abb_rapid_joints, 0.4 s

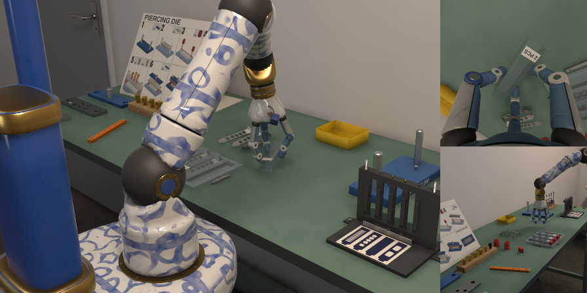R joints 9 37 42 99 -38 58 -68, 519 147 56, 7 -11 -99, -45 88 -13, 42, tips 0 -22 147, 26 19 148, -26 19 148. Torso joints 496. Base. Camera -475 -787 663, 61 69 -40, 74 -67 -4
MoveAbsJ [9.0,36.8,42.2,98.7,-37.9,58.0,-68.2], vmax, fine, tool0;
g_MoveTo 41.6;
Set_thumb [0.0,-21.5,147.1];
Set_index [26.1,19.5,148.4];
Set_middle [-26.0,19.1,148.1];
Set_torso [496.4];
Set_base [0.0,0.0,0.0];

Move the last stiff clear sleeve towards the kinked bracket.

MoveAbsJ [0.3,43.1,36.1,84.9,-36.7,64.8,-53.4], vmax, fine, tool0;
g_MoveTo 26.4;
Set_thumb [0.0,-9.8,142.4];
Set_index [24.0,12.4,147.0];
Set_middle [-24.2,12.4,146.9];
Set_base [0.0,0.1,0.0];
